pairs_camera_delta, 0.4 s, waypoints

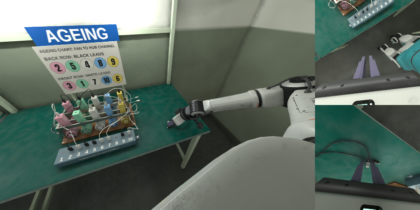R 90 116 688, -33 39 86, -75 44 -49, 28. L -384 176 141, 0 74 67, 100 3 -3, 14. Base. Head -31 42. Camera 565, 0 -74 -67

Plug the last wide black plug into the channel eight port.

R: position x=+2 y=+3 z=+1 rotation rx=-0.1 ry=+0.3 rz=-0.4 grip=-26 | L: position x=+0 y=+0 z=+0 | base forward=+0 left=+0 turn_left=+0.0 | head pan=-0.1 tilt=+0.0
